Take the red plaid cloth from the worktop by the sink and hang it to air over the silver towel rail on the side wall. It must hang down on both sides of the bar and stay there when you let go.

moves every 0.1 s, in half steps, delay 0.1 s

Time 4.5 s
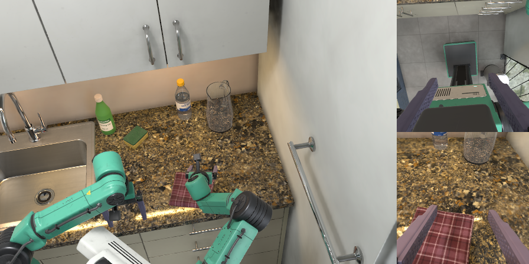C549 R482852505505562578600500494080e518774409 L435774405500600500598500520080e377741368

R499534497e499538502 L498536499e502540501
R498536496e499540502 L498538499e502540501
R497536498e499540502 L498536496e502540501
R498528499e498534499 L498528496e504540501
R499514497e498522496 L498516496e506530502
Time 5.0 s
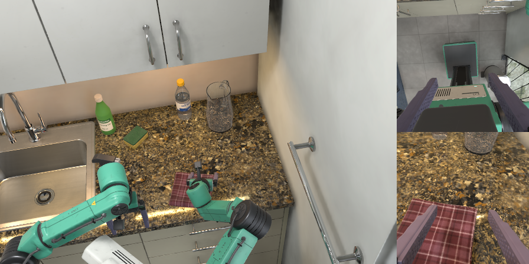C549 R482863505505562578600500494080e519785409 L435785405500600500598500520080e377752368

hold
hold
hold
R498500499
hold
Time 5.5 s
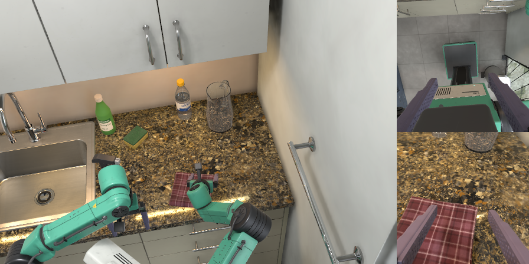C549 R482864505505562578600500494080e519788408 L435786405500600500598500520080e378756368

R497502501500500500460
R498510506500500500460
R500520514501498498460
R500530522501498498475
R499536523
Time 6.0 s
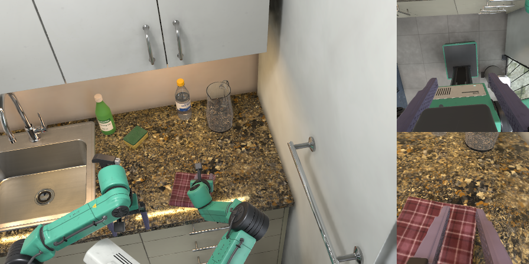C549 R482868508505562578600500494040e517789410 L435786405500600500598500520080e378756368

R500530514
R498522503
R498518499
R499514497
hold
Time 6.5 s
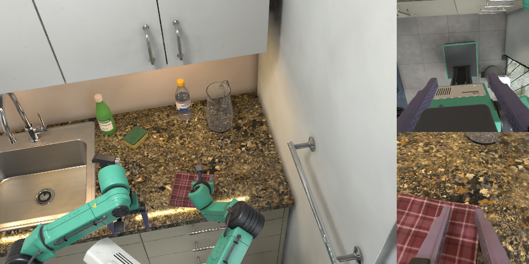C549 R482875511504562578600500495038e515795415 L435786405500600500598500520080e378756368

hold
hold
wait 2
R498496496
R496496495
R498496496
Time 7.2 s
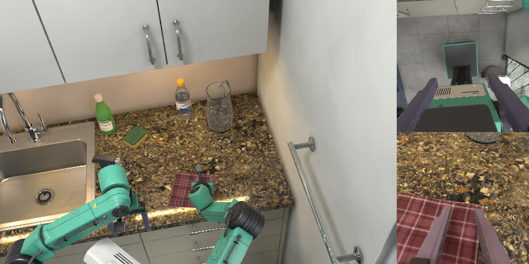C549 R482876511504562578600500495038e515796415 L435786405500600500598500520080e378756368

hold
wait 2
R498502496
R498506496
R498508499
R498508499
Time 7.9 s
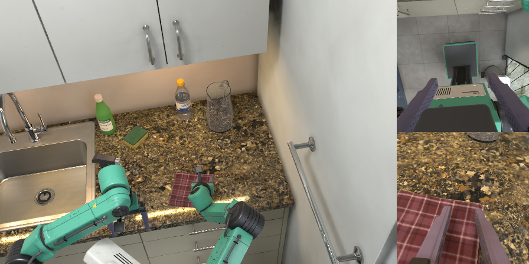C549 R482877511504562578600500494038e515796415 L435786405500600500598500520080e378756368

R499508497
R499510497
R499508497
R499508497
R498498499
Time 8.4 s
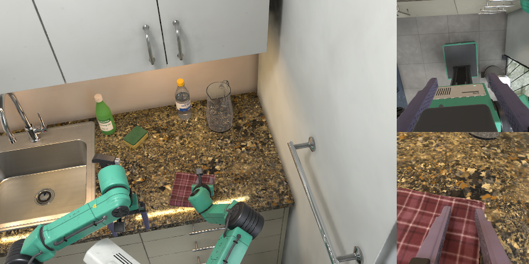C549 R482879511504562578600500495038e515798416 L435786405500600500598500520080e378756368

hold
hold
hold
hold
hold
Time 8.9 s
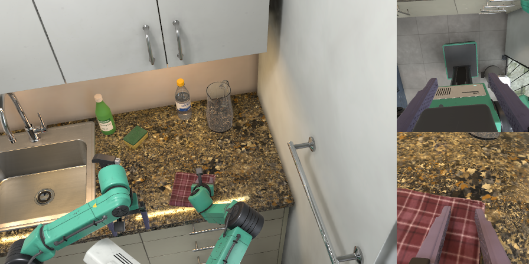C549 R482879511504562578600500495038e514798416 L435786405500600500598500520080e378756368

R499502497
R499506497
hold
hold
hold
R498504496499500502490
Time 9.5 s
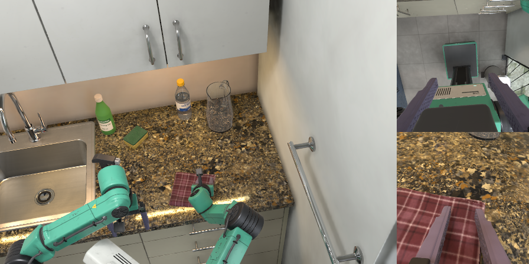C549 R482879511505562579600499495038e515798416 L435786405500600500598500520080e378756368

R498504496499500502490
R499504497499500502490
R499504497497500501490
R498504496497500501490
R498504496500500500490
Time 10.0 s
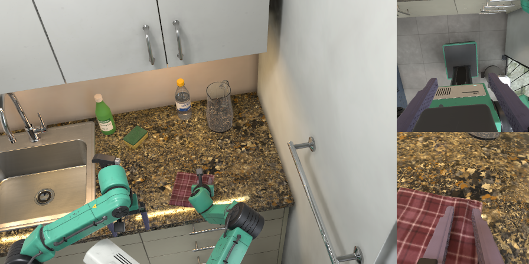C549 R482879511504562579600500495028e515798416 L435786405500600500598500520080e378756368

R499504497500500500490
R497504498497500501491
R497504498497500501495
hold
hold
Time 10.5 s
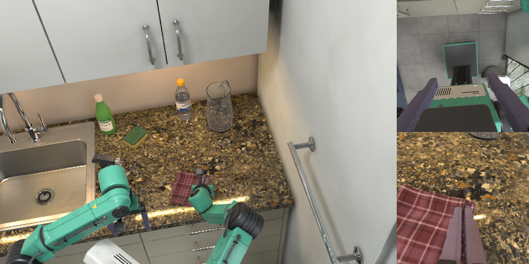C549 R482879511505562579600499495003e514798416 L435786405500600500598500520080e378756368

hold
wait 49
R498490496
R499472494500500500500
R500450493502500501495
R499432487502500501500
